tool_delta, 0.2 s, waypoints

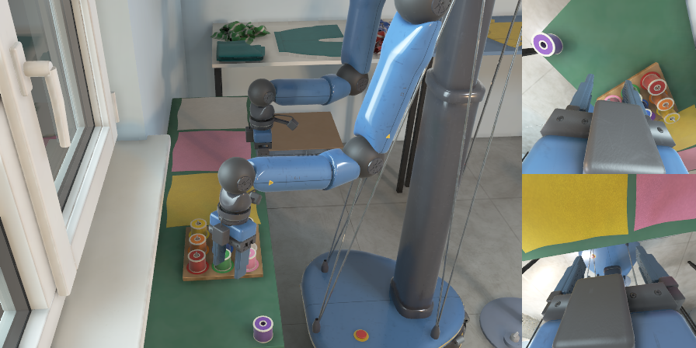R 0 866 1368, 0 100 0, -7 0 100, 94. L -72 841 907, -9 99 -10, -75 0 66, 54. Base. Camera 1682, 0 55 83, 100 0 0

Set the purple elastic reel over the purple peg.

R500500500 L511460503500500501500 B500500500
